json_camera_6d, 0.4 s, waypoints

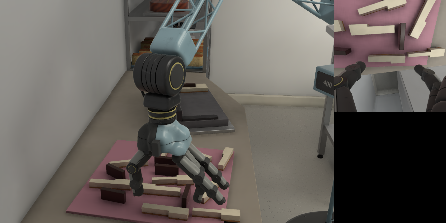R 0 180 949, 6 93 37, 96 5 -27, 117, tips 0 -71 176, 30 125 157, 0 69 178, -30 125 157. Base. Camera 610, 0 -92 -39
{"arm": {"position": [0.000, 0.180, 0.949], "rotation": [0.266, -0.367, 0.891, 0.962, 0.047, -0.268], "gripper": 0.117, "thumb": [0.000, -0.071, 0.176], "index": [0.030, 0.125, 0.157], "middle": [0.000, 0.069, 0.178], "ring": [-0.030, 0.125, 0.157]}, "base": [0.000, 0.000, 0.000]}

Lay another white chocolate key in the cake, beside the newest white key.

{"arm": {"position": [-0.004, 0.217, 0.967], "rotation": [0.264, -0.367, 0.892, 0.963, 0.053, -0.263], "gripper": 0.117, "thumb": [0.000, -0.071, 0.176], "index": [0.030, 0.125, 0.157], "middle": [0.000, 0.069, 0.178], "ring": [-0.030, 0.125, 0.157]}, "base": [0.000, 0.000, 0.000]}
